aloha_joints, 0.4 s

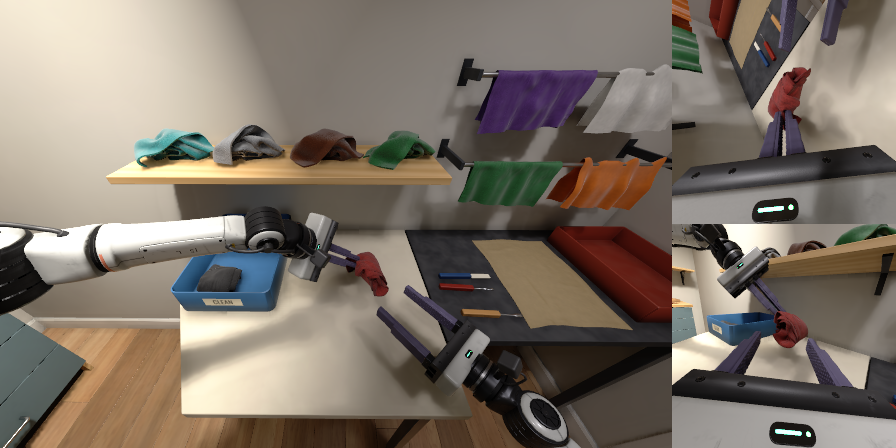R joints -24 26 -6 118 113 -22 92, 443 -137 132, 78 63 0, 63 -78 -7, 85. L joints 83 32 -95 100 -110 37 -50, 543 -42 161, 38 -62 -69, -66 35 -67, 6. Torso joints 394. Base. Head 0 38. Camera 156 0 576, 79 0 -61, 0 -100 0
[1.446, 0.555, -1.659, 1.747, -1.922, 0.651, -0.881, 0.05, -0.426, 0.460, -0.098, 2.059, 1.976, -0.389, 1.607, 0.66, 0.394, 0.000, 0.000, 0.000, -0.002, 0.659]

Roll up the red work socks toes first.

[1.446, 0.556, -1.659, 1.747, -1.922, 0.650, -0.883, 0.04, -0.351, 0.470, -0.164, 2.026, 1.936, -0.342, 1.651, 0.66, 0.394, 0.000, 0.000, 0.000, -0.003, 0.659]
